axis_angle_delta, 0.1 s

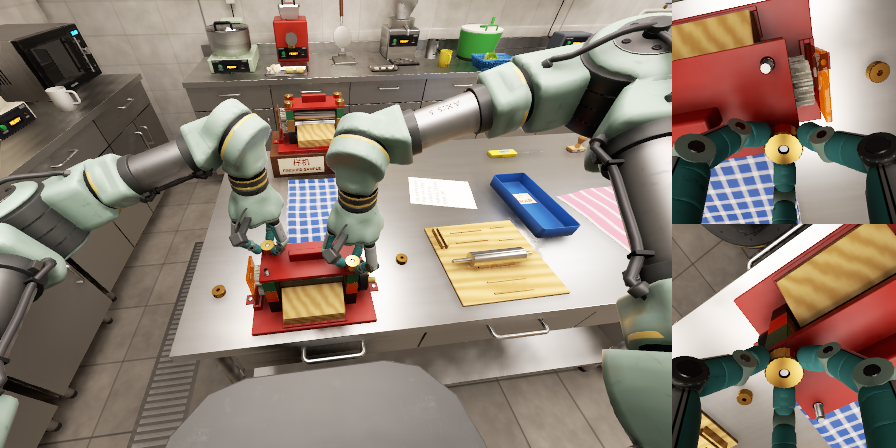R 420 -80 156, 0 0 -100, 89 46 0, 24, tips 0 -20 146, 17 10 146, -17 10 146. L 480 86 156, 0 0 -100, -33 94 0, 24, tips 0 20 146, 17 -9 146, -18 -10 146. Base. Head -7 45. Camera 109 -9 572, 70 -9 -71, -12 -99 0

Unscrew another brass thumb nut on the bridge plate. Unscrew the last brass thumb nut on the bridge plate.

right position: 0.0 0.0 0.1; rotation: 0.00 0.00 1.00 4.5; gripper: 0.9; thumb: 0.0 0.8 -0.3; index: -1.1 -0.6 -0.5; middle: 1.1 -0.5 -0.5
left position: -0.1 0.0 0.1; rotation: -0.01 0.02 1.00 4.7; gripper: 0.9; thumb: 0.0 -1.1 -0.4; index: -1.6 0.8 -0.8; middle: 1.6 0.8 -0.7
base: 0.0 0.0 0.0
